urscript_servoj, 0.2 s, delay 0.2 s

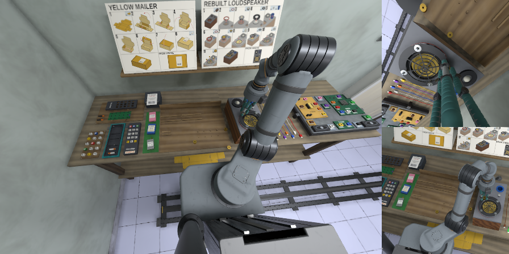R joints 42 -22 18 118 -14 51 157, 466 -213 994, 0 0 -100, 18 98 0, 22. Torso joints 795. Base. Camera 8 162 1614, 52 -5 -85, -10 -100 0
servoj([0.7334, -0.3813, 0.3201, 2.0606, -0.2389, 0.8896, 2.7429])
rq_move(210)
set_torso([0.795])
set_base([0.000, 0.000, 0.0000])

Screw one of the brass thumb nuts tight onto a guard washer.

servoj([0.8405, -0.5356, 0.3433, 2.0210, -0.2397, 0.9133, 1.9077])
rq_move(186)
set_base([0.000, 0.000, 0.0001])
